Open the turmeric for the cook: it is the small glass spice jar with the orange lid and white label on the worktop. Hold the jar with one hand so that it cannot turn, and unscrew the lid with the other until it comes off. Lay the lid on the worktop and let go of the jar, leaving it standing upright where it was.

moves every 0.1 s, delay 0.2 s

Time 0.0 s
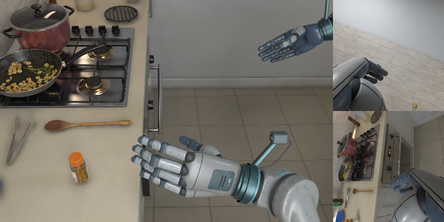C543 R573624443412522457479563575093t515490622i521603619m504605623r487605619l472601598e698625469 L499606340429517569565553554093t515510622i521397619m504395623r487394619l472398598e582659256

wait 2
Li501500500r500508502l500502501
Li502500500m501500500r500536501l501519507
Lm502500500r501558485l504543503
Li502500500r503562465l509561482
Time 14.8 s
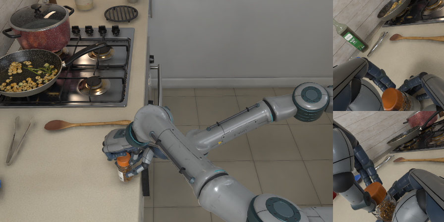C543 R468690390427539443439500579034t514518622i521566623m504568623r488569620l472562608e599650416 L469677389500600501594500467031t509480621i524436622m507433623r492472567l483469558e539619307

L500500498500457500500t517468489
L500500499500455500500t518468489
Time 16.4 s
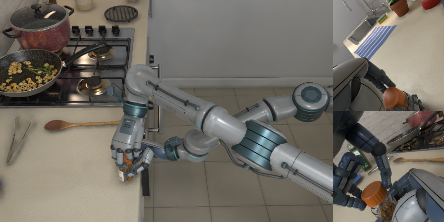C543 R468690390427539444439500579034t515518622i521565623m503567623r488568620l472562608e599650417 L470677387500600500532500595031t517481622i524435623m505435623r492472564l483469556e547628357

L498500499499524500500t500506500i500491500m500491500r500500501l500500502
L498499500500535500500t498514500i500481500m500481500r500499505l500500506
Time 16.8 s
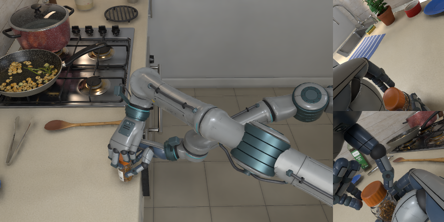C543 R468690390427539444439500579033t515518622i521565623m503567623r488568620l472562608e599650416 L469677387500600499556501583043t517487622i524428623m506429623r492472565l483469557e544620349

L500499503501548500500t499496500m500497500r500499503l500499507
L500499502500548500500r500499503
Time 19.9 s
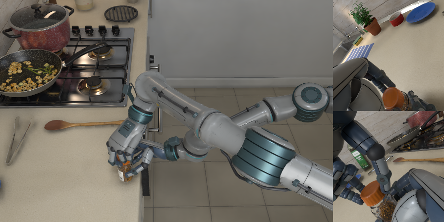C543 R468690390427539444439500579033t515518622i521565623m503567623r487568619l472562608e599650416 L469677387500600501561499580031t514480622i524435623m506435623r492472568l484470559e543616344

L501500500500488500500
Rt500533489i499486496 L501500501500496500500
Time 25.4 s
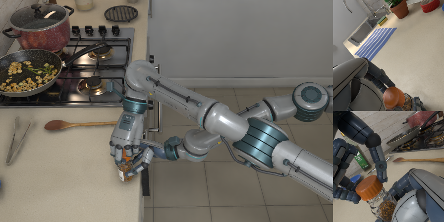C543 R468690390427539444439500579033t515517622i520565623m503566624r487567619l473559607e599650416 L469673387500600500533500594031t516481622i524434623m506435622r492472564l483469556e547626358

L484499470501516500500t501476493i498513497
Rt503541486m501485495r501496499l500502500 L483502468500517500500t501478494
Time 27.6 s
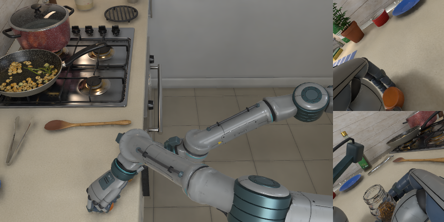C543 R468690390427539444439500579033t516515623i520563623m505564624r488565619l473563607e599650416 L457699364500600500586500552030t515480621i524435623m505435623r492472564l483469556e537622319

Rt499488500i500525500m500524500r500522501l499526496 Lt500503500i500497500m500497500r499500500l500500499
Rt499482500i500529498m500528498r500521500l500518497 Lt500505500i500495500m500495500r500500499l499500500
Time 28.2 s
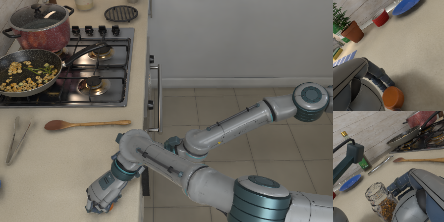C543 R468690390427539444439500579075t515503623i521593622m504593623r488590620l472588605e599650416 L457699364500600500585500552042t515485622i525427623m505428623r492472565l483469556e537623319

Ri500499500l500502499 Lt501505500i500499500m501502501r500499503
Lt501502500r499499503
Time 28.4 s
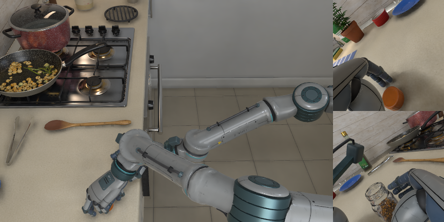C543 R468690390427539444439500579081t515500622i521596621m504596623r488594620l472592603e599650416 L457699364500600500585500552062t515494622i524417623m505416623r492471570l483470561e537623319

Lt500499500r499499503l500499502
Lt500499500r499499504l500499504
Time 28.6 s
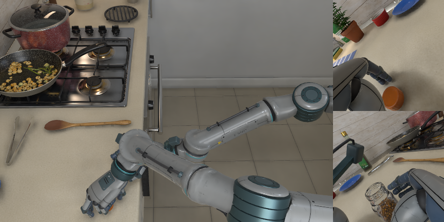C543 R468690390427539444439500579080t515500622i521595621m504595623r488595620l472594602e599650416 L457699364500600500585500552071t515499621i524415623m506411622r492470573l482469566e537623319

Lt500497501
Lt500496501
L500501500
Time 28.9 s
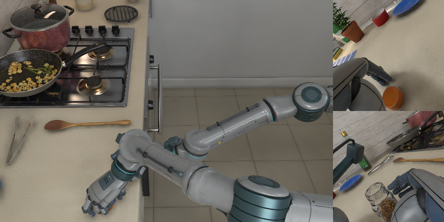C543 R468690390427539444439500579080t515500622i521594621m504595623r488595620l472595602e599650416 L457699364500600500585500552069t515498621i524415623m507413623r491469577l482468569e537623319

Lt500494500
Lm500502500
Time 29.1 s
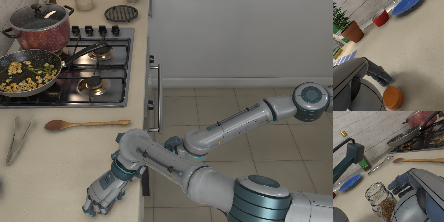C543 R468690390427539444439500579080t515500622i521594621m504595623r488595620l472595602e599650416 L457699364500600500585500552067t515496622i524415623m507415623r491469579l482468570e537622319

Lt500483498i499507500m500508498r500501497l501500499
Lt501472496i499514500m499514497r501501496l501501496
R500500500 L499500499t501473495i499514499m499513497l502501496
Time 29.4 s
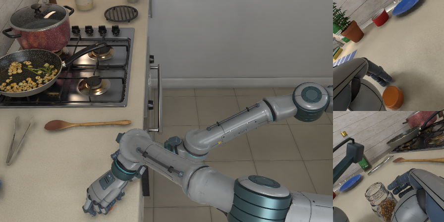C543 R468690390427539444439500579080t515500622i521594621m504595623r488595620l472595602e599650416 L457699364500600500585499552063t515493622i524415623m507415623r491469579l482468570e537622319

R504498503 L499494500500502501500t499509501i501494500m500493501r500499501l500499502
R509494508 L500485500500504501500t499519502i501489500m501488502l500499502
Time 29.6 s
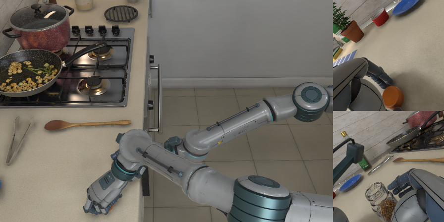C543 R468690390427539444439500579080t515500622i521594621m504595623r488595620l472595602e599650416 L457699364500600500585500552037t516476620i523424623m506424621r492470576l482469568e537623319

R518488515 L501470500500508500500t499521502i501488500m501487502l499499504e504489485
R525483520501499499500 L501458501500511500500t500508500i500496499m500496500e506485482
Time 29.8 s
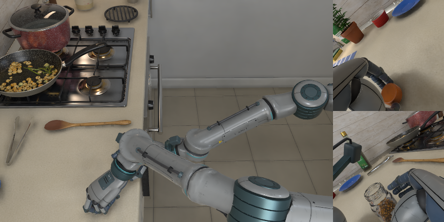C543 R469690391427539444439500579080t515500622i521594621m504595623r488595620l472595602e599649418 L457697364500600500586500550042t515479621i523421623m506422622r492469577l483468568e537622318

R528479522503499497500 L501453503500513500500t500501500e507484483
R528479522503499496500 L503455506500515500500t500497500i500502500
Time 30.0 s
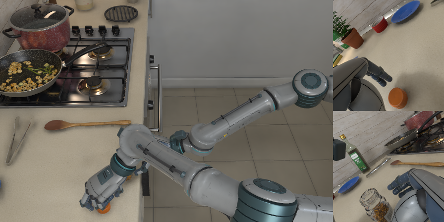C543 R474687395427539444439500579080t515500622i521594621m504595623r488595620l472595602e601646426 L457690364500600500590500544064t515492622i524413623m507414623r491468578l482468569e538620315

R527478522504500495500 L505460511500516500500i500501500m500501500
R526478521505500494500 L508467517499516500500
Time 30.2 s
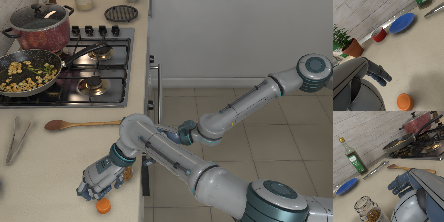C543 R480683400428542445439500579080t515500622i521594621m504595623r488595620l472595602e604639435 L458680365500600500594500535063t515492622i524414623m506414623r491468578l482468570e540616312

R519483515504499494500 L512480525499516499500
R511490510502499496500 L515491531500516500500
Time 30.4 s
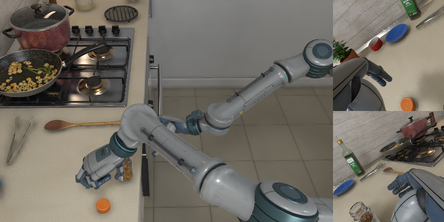C543 R486678405430547447439499580080t515500622i521594621m504595622r488595620l472595602e608631442 L459671368500600500597500522061t515490622i524415623m506415623r491468578l482468570e541613309

R504496504 L517499536501516500500
L517502537500515499500
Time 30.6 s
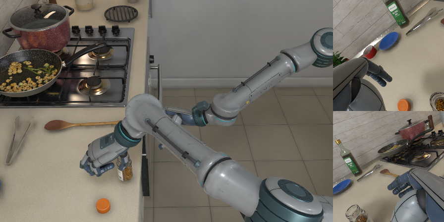C543 R490675407432550447439500579080t515500622i521595621m504595622r488595620l472595602e612624445 L462668374500600500599500510060t515490622i524415623m506415623r491468578l482468570e542611309

R500500500 L514503529500511499500
L509501518501507500500
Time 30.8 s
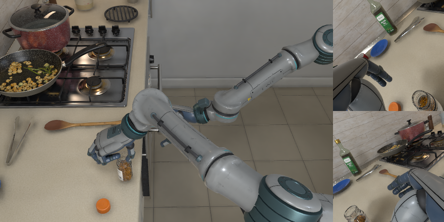C543 R491674408432551447439500579080t515500622i521595621m504595622r488595620l472595602e613622446 L466668382500600500600500498060t515490622i524415623m506415623r491468578l482468570e542611310

L504501508
L501500502500501500500
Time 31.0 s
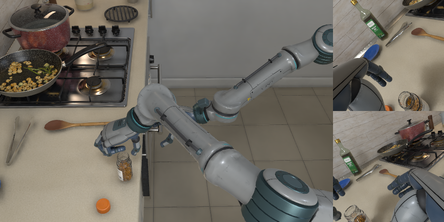C543 R491674409432551447439500579080t515500622i521595621m504595622r488595620l472595602e613621446 L468668387500600500600500491060t515490622i524415623m506415623r491468578l482468570e542611313

hold
hold
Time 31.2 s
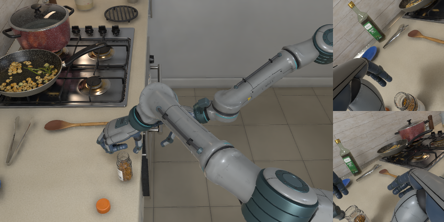C543 R491674408432551447439500579080t515500622i521595621m504595622r488595620l472595602e613621446 L469668389500600500599500489060t515490622i524415623m506415623r491468578l482468570e542611313

L499506500t500496500i500506500m500505500
L499511501
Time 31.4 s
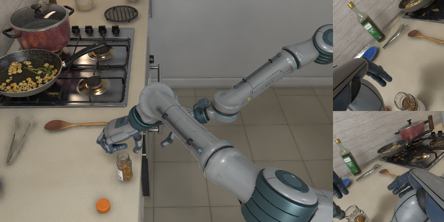C543 R491674408432551447439500579080t515500622i521595621m504595622r488595620l472595602e613621446 L469668389500600500599500489060t515490622i524415623m506415623r491468578l482468570e542611313

L498516501i500506500m500505500
L498518501t500497500i500505500m500505500
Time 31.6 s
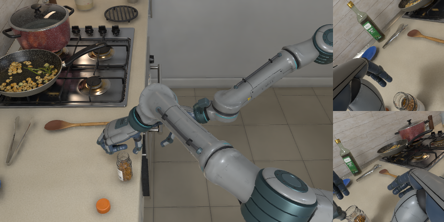C543 R491674408432551447439500579080t515500622i521595621m504595622r488595620l472595602e613621446 L469670389500600500599500489056t515489622i524418623m506417623r491468578l482468570e541611313

L498518501i500505500m500505500
L498514501t500498500i500505500m500505500
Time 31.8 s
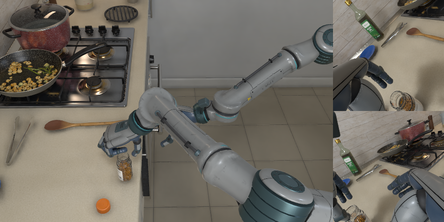C543 R491674408432551447439500579080t515500622i521595621m504595622r488595620l472595602e613621446 L468673389500600500599500489051t515487622i524421623m506420623r491468578l482468570e541612314

L499507500t500497500i500505500m500505500
L500503500t500497500i500505500m500505500
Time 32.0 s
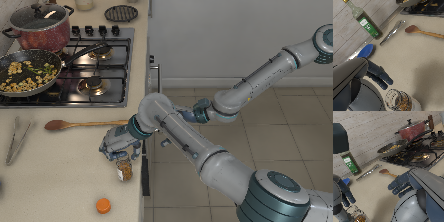C543 R491674408432551447439500579080t515500622i521595621m504595622r488595620l472595602e613621446 L468677389500600500599500489046t515485622i524424623m506423623r491468578l482468570e540614315

Lt500496500i500504500m500505500
Lt500496500i500505500m500505500
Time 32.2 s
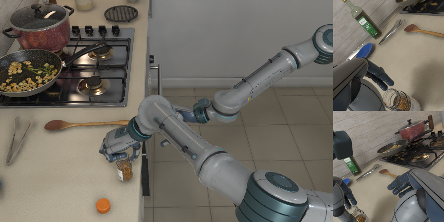C543 R491674408432551447439500579080t515500622i521595621m504595622r488595620l472595602e613621446 L468678389500600500599500489042t515484622i524427623m506426623r491468578l482468570e540614315

Lt500495500i500505500m500505500
Lt500495500i500505500m500505500
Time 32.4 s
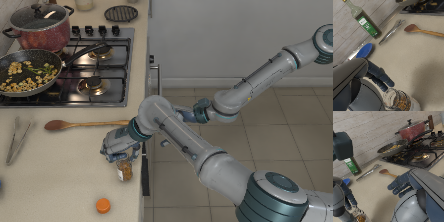C543 R491674408432551447439500579080t515500622i521595621m504595622r488595620l472595602e613621446 L468678389500600500599500489037t515481622i524430623m506429623r491468578l482468570e540615315

Lt500495500i500505500m500505500
Lt500498500i500505500m500505500
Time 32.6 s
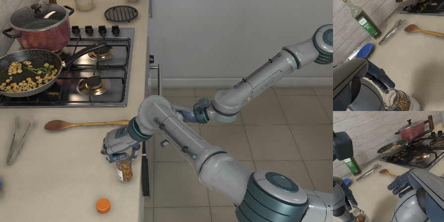C543 R491674408432551447439500579080t515500622i521595621m504595622r488595620l472595602e613621446 L468678389500600500599500489032t515479622i524433623m506432623r491468578l482468570e540615315

Li500502500m500501500
L500500500t500492498i499502499m500502499r500501499l501500500
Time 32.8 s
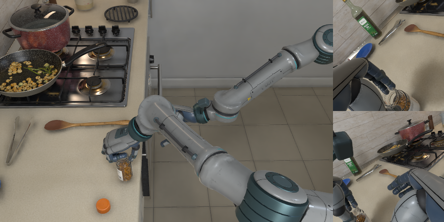C543 R491674408432551447439500579080t515500622i521595621m504595622r488595620l472595602e613621446 L468678389500600500599500489029t515478622i524435623m506434623r491468578l482468570e540615315

Lt501485496i499504499m500504498r500501496l501500497
Lt502481495i499507498m500507497l502501496
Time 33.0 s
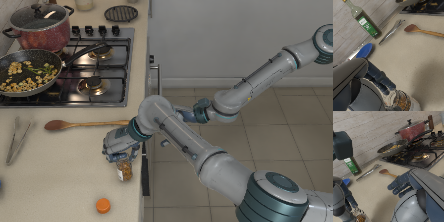C543 R491674408432551447439500579080t515500622i521595621m504595622r488595620l472595602e613621446 L468678389500600500599500489029t515479623i524436623m506435623r491468578l482468570e540615315

L499499500t502484495r500501496
L496496500t501484496i499509498m500509497r500501496l502500496
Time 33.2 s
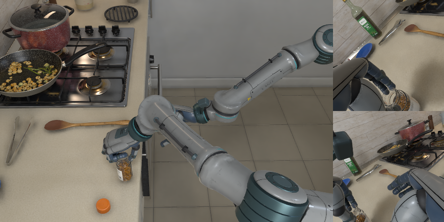C543 R491674408432551447439500579080t515500622i521595621m504595622r488595620l472595602e613621446 L468678389500600500599500489027t515477622i524435623m506435623r491469577l482468568e540615315

L492492500500501500500r500501496l501501496
L480490499501502501500r500501496
